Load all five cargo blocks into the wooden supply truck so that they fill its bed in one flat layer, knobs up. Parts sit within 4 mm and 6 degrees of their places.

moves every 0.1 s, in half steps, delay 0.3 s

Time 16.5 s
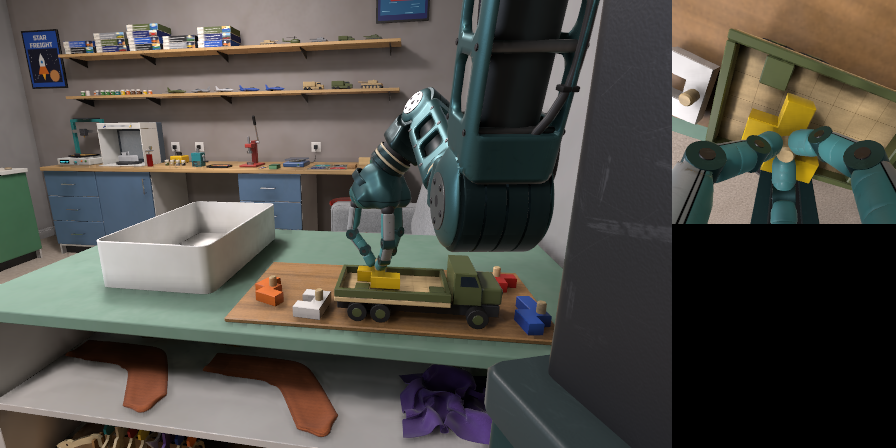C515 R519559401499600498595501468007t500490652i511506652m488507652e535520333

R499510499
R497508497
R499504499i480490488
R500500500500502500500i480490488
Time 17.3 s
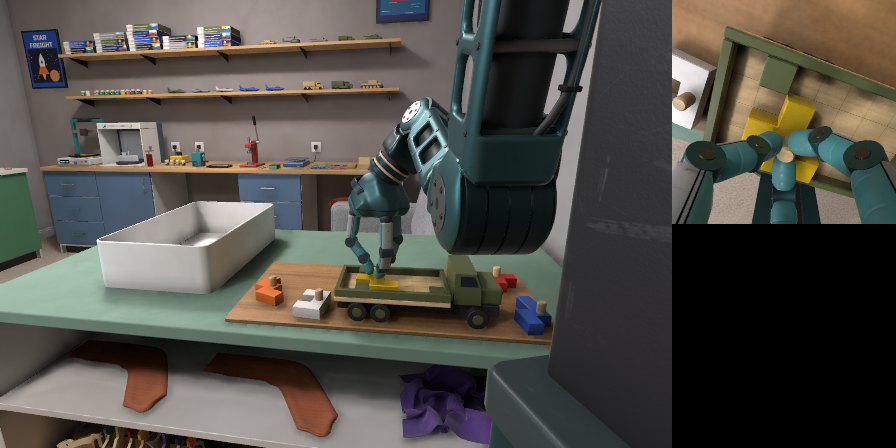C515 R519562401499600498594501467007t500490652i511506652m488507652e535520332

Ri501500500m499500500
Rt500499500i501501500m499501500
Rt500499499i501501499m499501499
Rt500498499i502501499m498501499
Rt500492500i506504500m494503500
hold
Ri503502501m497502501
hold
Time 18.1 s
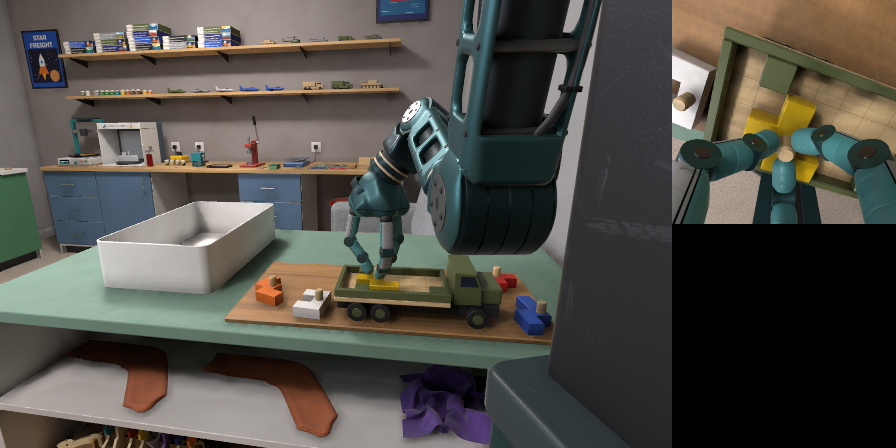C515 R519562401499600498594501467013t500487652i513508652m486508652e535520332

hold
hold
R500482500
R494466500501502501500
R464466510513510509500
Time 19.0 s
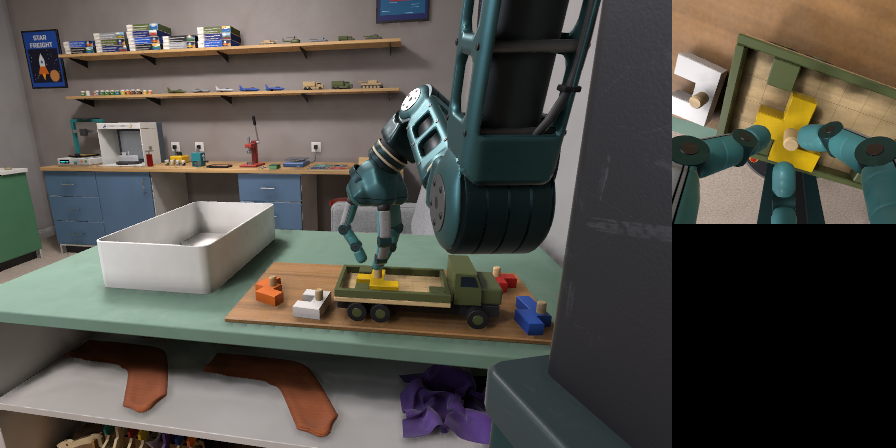C515 R517557401498600500594502465025t500479652i518510653m482511653e535520331

R397520506542528540500
R418520504536524535500
R441520503527518527500
R462514500518510519500
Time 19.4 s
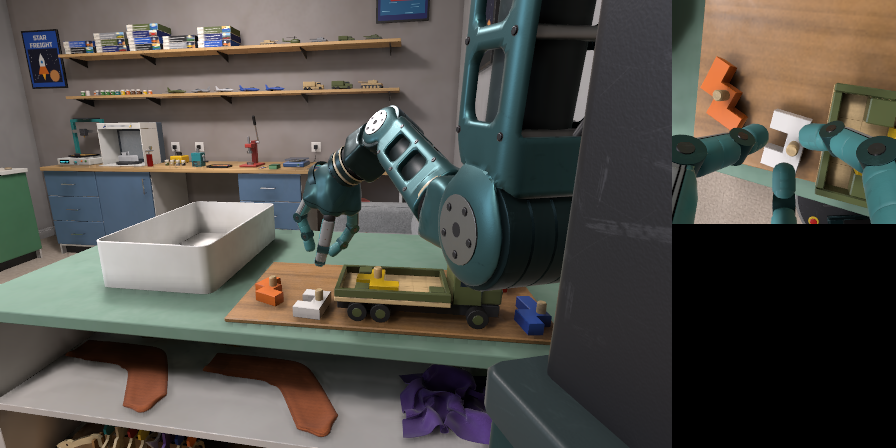C515 R492556407478592533580536452028t500478652i519511653m481511653e535521316

R479510500511506512500
hold
R497502500
hold
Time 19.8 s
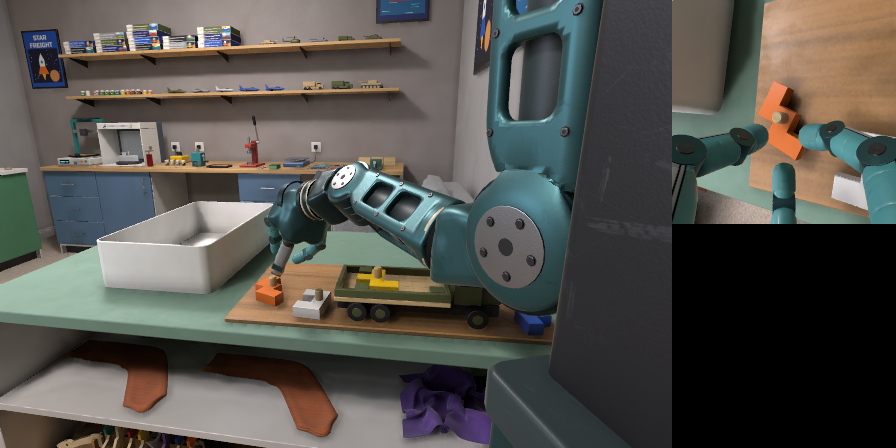C515 R479559408467579552564559451028t500477652i519511653m480511653e538521310

hold
R495498506491500495500
R489498512480498487500
R483498525464500478500
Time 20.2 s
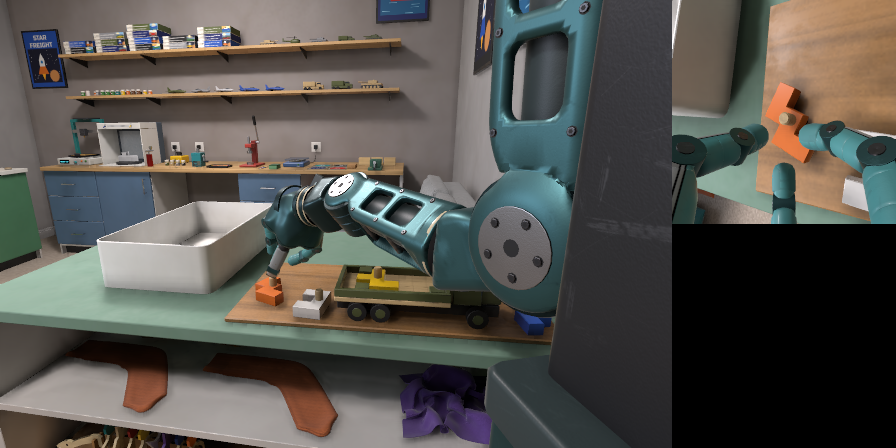C515 R477560408465576555561563452028t500477652i519511653m480511653e538521310

R480504534449502467500
R479516538440502462500
R481528536440502462500
R484538526453500471500
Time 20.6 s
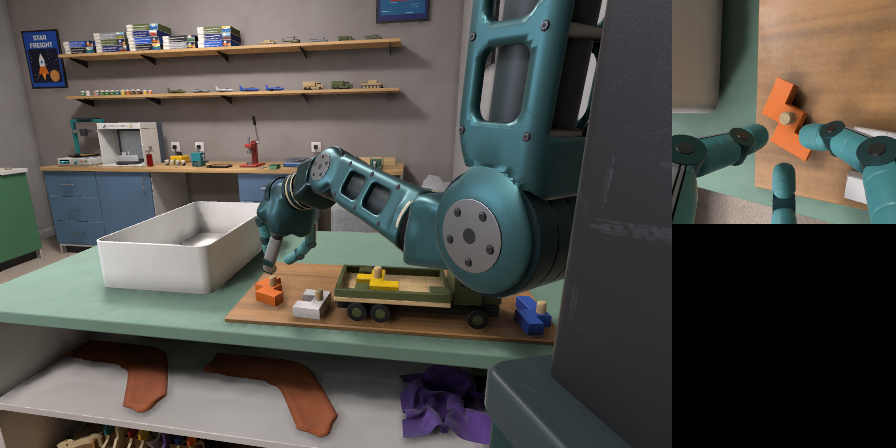C515 R475560411475588540568546442028t500477652i519511653m480511653e534521317

R489542515471500482500
R496536504485500492500
R500522500
R501512499500500500500
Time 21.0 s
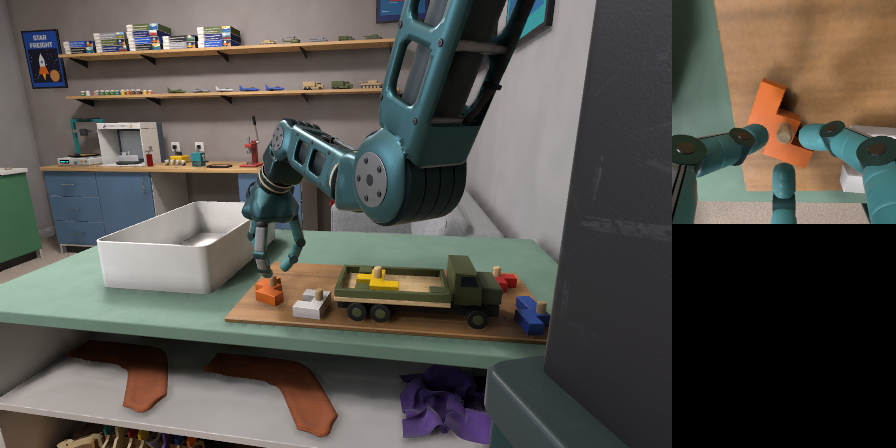C515 R471568417498600504573504432028t500477652i519511653m480511653e520515343

hold
hold
hold
Rt500503500i497498500m503498500
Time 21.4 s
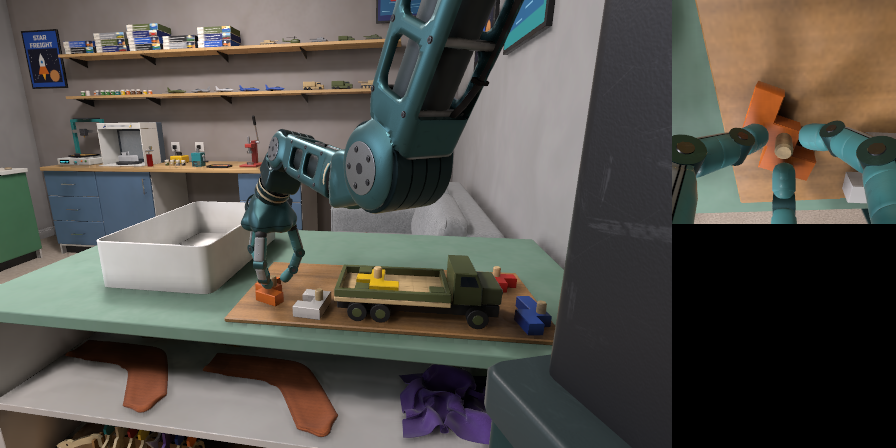C515 R471572417500600500573500432028t500477652i519511653m480511653e517513348

Rt500505500i495497500m505497500
Rt500505500
Rt500505500i495497500m505497500
Rt500505500i495497500m505497500
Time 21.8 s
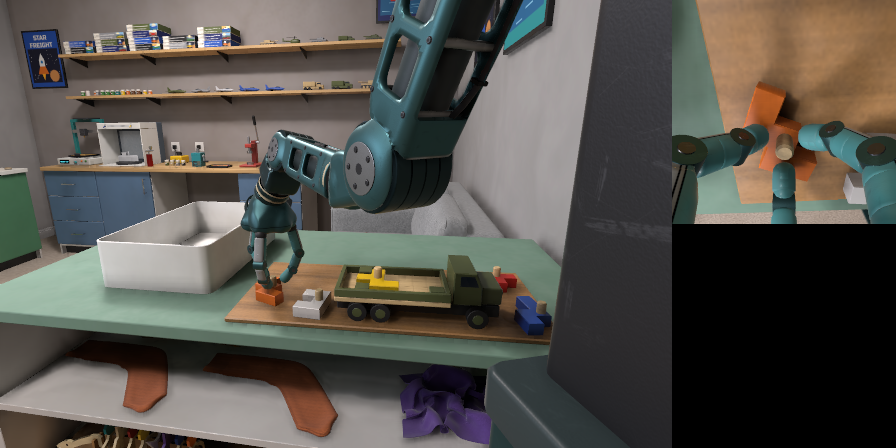C515 R471572417500600500573500432027t500478652i519511653m481511653e517513348

Rt500505500i495497500m505497500
Rt500505500i495497499m505497499
Rt500503498i495497497m505497497
Rt500509495i488493492m513493492
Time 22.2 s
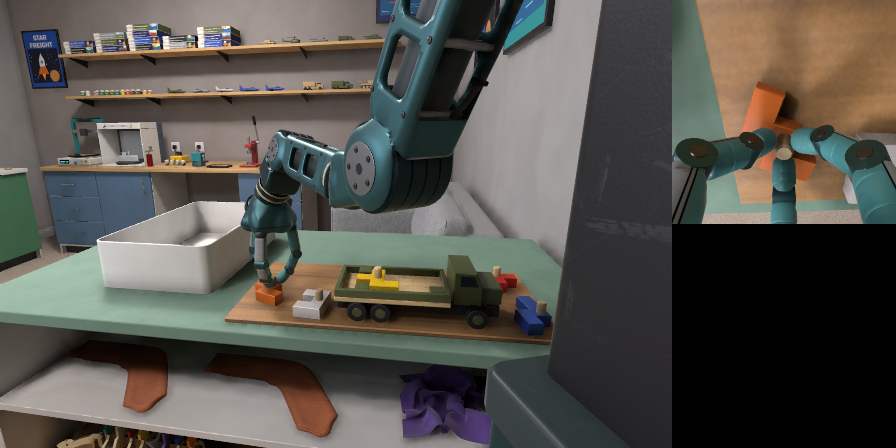C515 R471572417500600500573500432012t500485653i513507653m487507653e517513348

Rt500514492i481489487m519489487
Rt500515492i480489487m520488487
Rt500515492m520489487
hold
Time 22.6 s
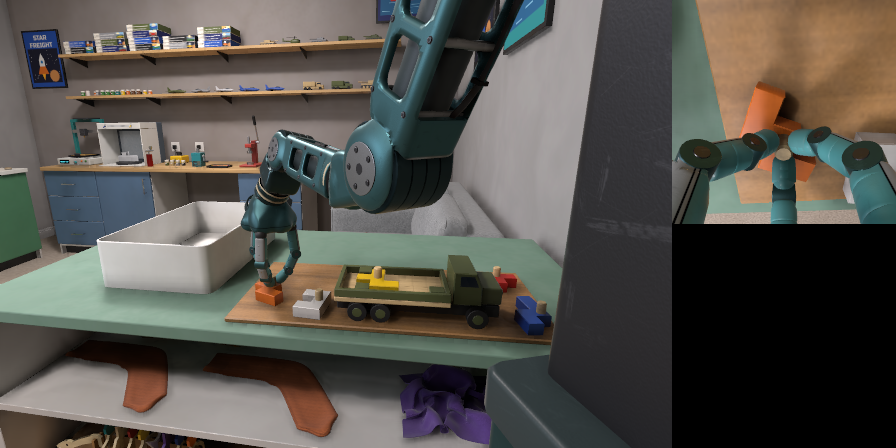C515 R471572417500600500573500432009t500487652i511506652m489506653e517513348

hold
R532470491500494500500
R567440483500490500500
R598420473500484500500
R614416466499480501500
R626422463499476501500
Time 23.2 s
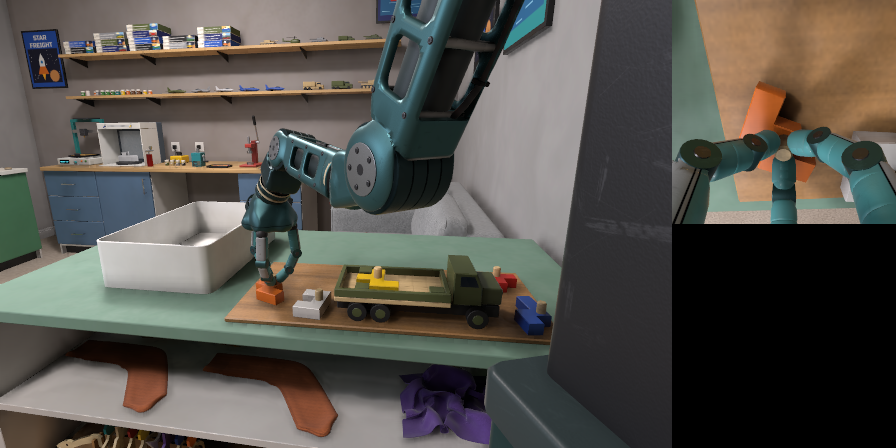C515 R472572417500600500574500432008t500487652i510506652m489506652e518514347

R631434460499474501500
R637448459500472500500
R637464459499472499500
R623492463497476497500
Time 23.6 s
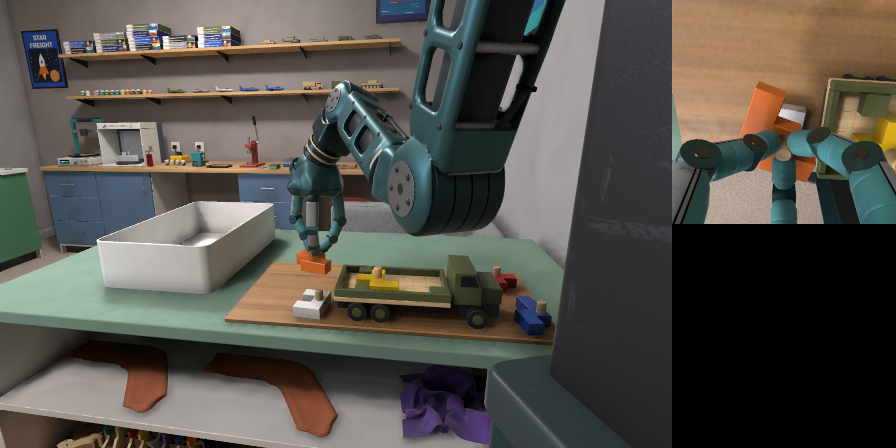C515 R496553410498600501583502444008t500487652i510506652m489506652e528518340

R600516470497480497500
R557540482497484497500
R519552491497488497500
R500542497
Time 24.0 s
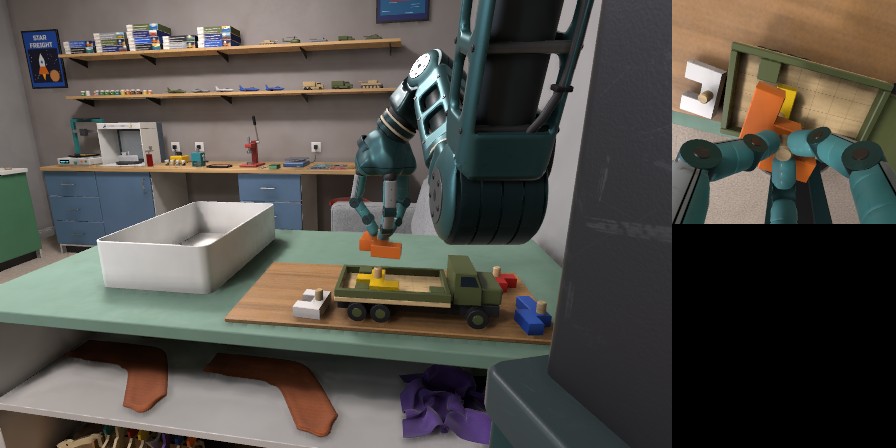C515 R524546402498600501592502460008t500487652i510506652m489506652e537519336

R499524501501496499500
R500510500501498499500
hold
hold
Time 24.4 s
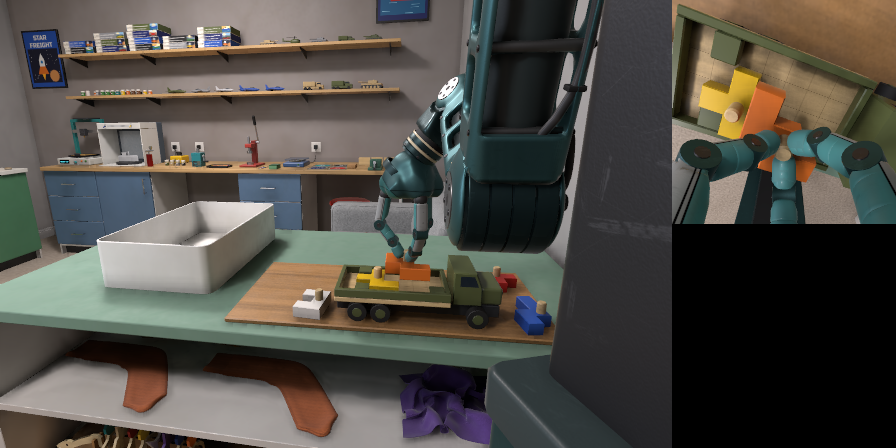C515 R531554399499600499595501468008t500487652i510506652m489506652e538520333

hold
hold
R500504500
R501506501499502501500
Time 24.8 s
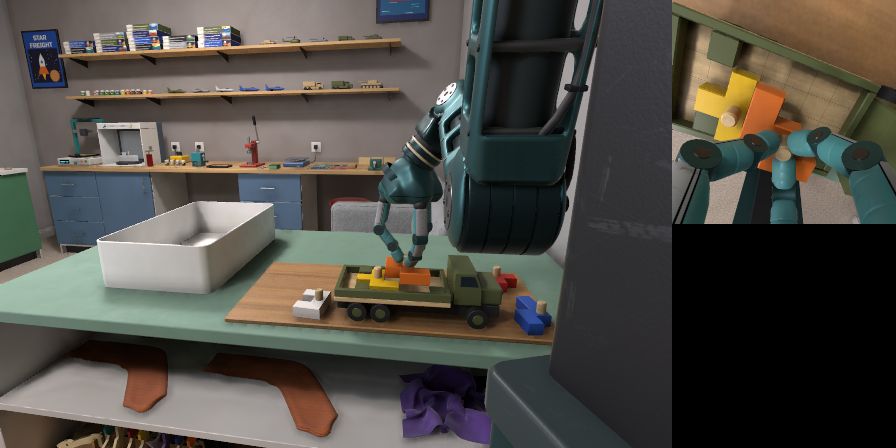C515 R531556399500600500595500469008t500487652i510506652m489506652e538520332

R501508501
R500508500500500500500
R500510500
R500510500
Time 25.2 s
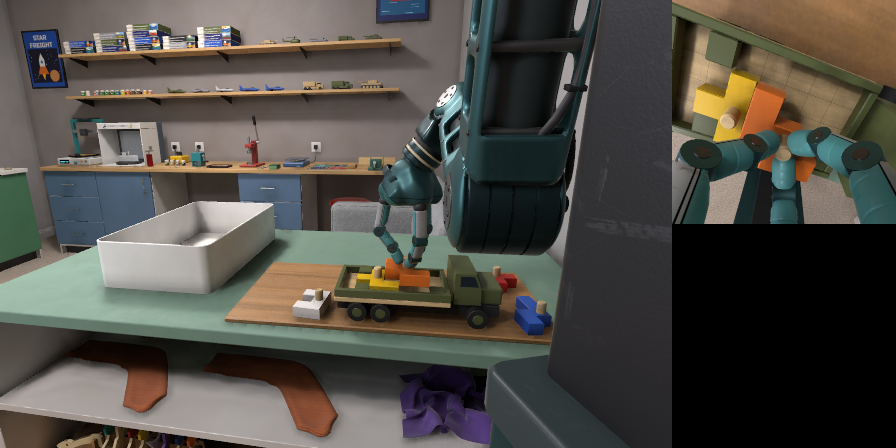C515 R531557399499600499595500468008t500487652i510506652m489506652e538520332

R500508500
R499508499
R499510499
R499510499
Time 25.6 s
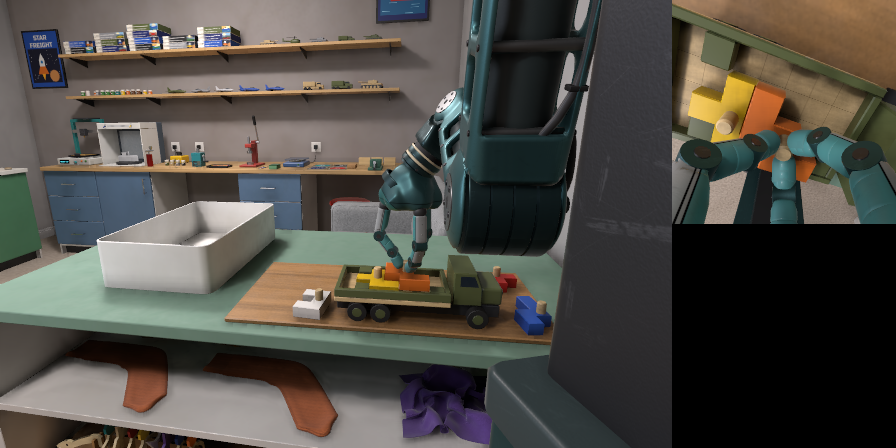C515 R531559399499600499595500468008t500487652i510506652m489506652e538520332

R499508499
R499508499500498500500
hold
hold
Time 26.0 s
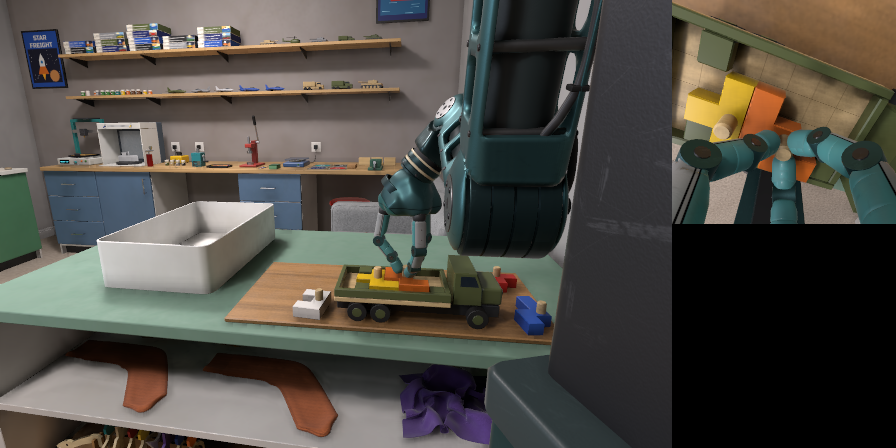C515 R531561399499600499595500468008t500487652i510506652m489506652e538520331

hold
Rt500508496i490494494m510494494
Rt500501500i499500500m501500500
Rt500499500i501500500m499500500
Rt500498500i501501500m499501500
Rt500498499i501501499m499501499
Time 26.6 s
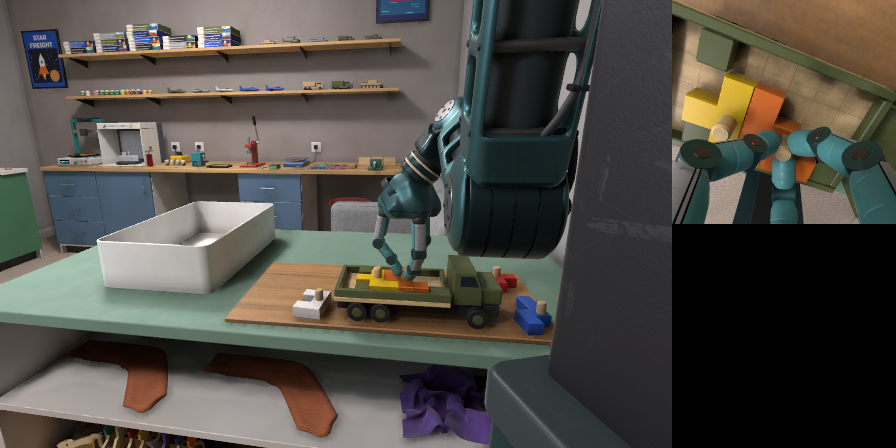C515 R531562399499600499595500469008t500487652i511506652m489506652e538520331

Rt500497499i502501499m498501499
Ri502501500m497502500
Rt500499500i502501500m498501500
Rt500499500i502501500m498501500
Rt500499501
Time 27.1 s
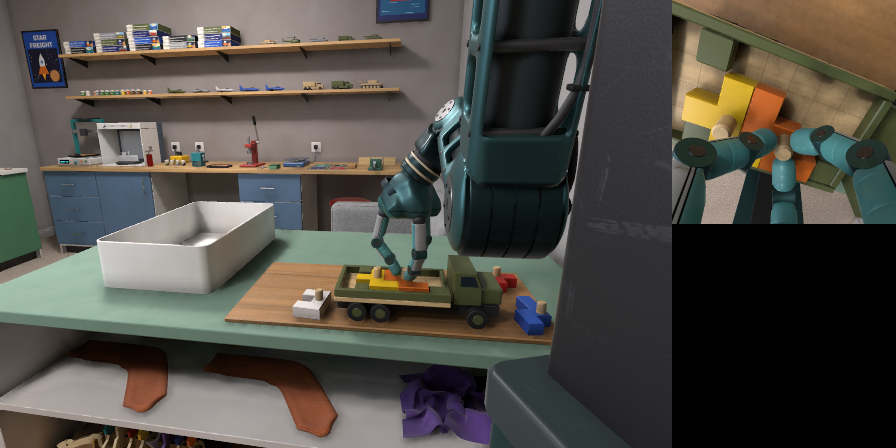C515 R531562399499600499595500469013t500485652i513507652m487508653e538520331

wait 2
R500482500
R504464501501504499500
R525454517508526497500
R550456532517550496500t500497500i503502500m497502500
